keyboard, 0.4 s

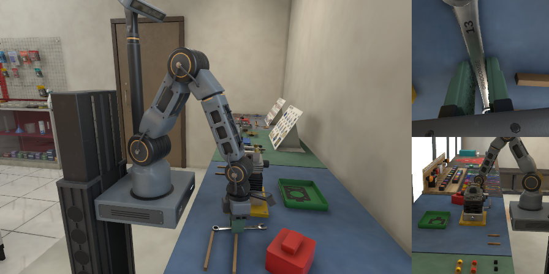R 101 444 615, 0 100 0, 10 0 -100, 17. Base. Camera 456, 0 25 97, 100 -1 0

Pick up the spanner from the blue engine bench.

> r6 x17
